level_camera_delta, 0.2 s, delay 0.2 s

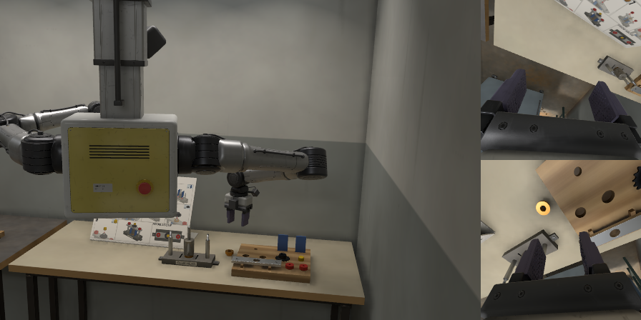R 9 602 1755, -1 100 0, 86 1 -51, 52. L -530 376 1806, 0 100 0, 99 0 12, 94. Base. Camera 760, 1 20 98, 100 -3 0

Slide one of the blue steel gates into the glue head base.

R596515520500476499500 L500500500 B500500500
